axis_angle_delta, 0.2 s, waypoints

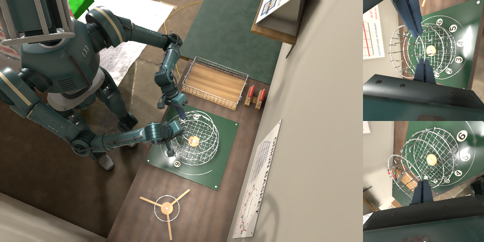R 549 147 217, 13 57 -81, -32 -75 -58, 2. L 501 212 215, 58 -4 -81, -81 -9 -58, 2. Base. Camera 830 -195 1297, -27 32 -91, 73 68 3

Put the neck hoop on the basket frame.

right position: 0.0 0.0 -2.0; rotation: -0.28 0.61 -0.74 0.4; gripper: 0.0
left position: 0.0 0.0 -2.0; rotation: -0.43 0.82 0.39 0.6; gripper: 0.0
base: 0.0 0.0 0.0
